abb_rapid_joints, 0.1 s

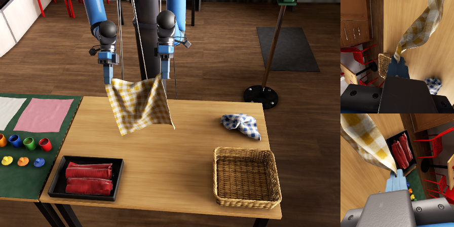R joints -35 0 124 -16 -86 -57, 489 -4 333, 65 12 -75, 76 -9 64, 2. L joints 4 -1 141 -3 -106 -92, 465 249 382, 55 8 -83, -83 -2 -55, 3. Torso joints 831. Base. Camera 1403 511 1156, -67 -18 -72, -22 97 -3
T_ROB_R: MoveAbsJ [-35.1,0.4,124.0,-16.3,-85.9,-56.5], vmax, fine, tool0;
T_ROB_R: g_MoveTo 1.9;
T_ROB_L: MoveAbsJ [3.6,-1.4,140.7,-2.5,-105.6,-92.4], vmax, fine, tool0;
T_ROB_L: g_MoveTo 2.6;
Set_torso [830.8];
Set_base [0.0,0.0,0.0];

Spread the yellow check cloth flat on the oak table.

T_ROB_R: MoveAbsJ [-34.3,3.0,125.5,-15.2,-93.0,-63.9], vmax, fine, tool0;
T_ROB_R: g_MoveTo 0.0;
T_ROB_L: MoveAbsJ [6.8,-2.0,140.5,-0.4,-107.6,-91.9], vmax, fine, tool0;
T_ROB_L: g_MoveTo 0.0;
Set_base [0.0,-0.1,0.0];
